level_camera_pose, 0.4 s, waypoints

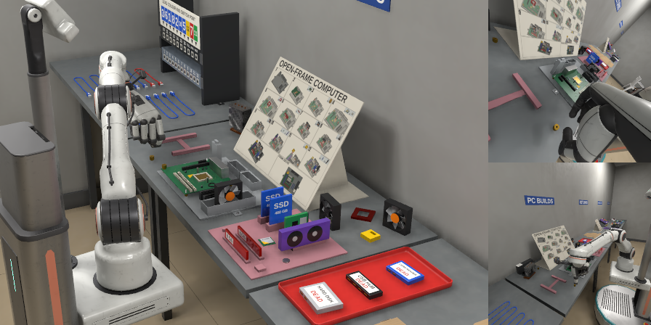R -324 1031 2344, 1 100 0, 72 0 -69, 13, tips 24 42 155, 24 91 157, 9 62 105, -14 57 94, -30 55 85. Base. Camera 1888, 0 42 91, 100 0 0
R419758836501600500572500431013t500500500i500500500m500500500r500500500l500500500 B500500500

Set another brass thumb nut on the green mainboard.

R421772838500600500572500431013m500500499
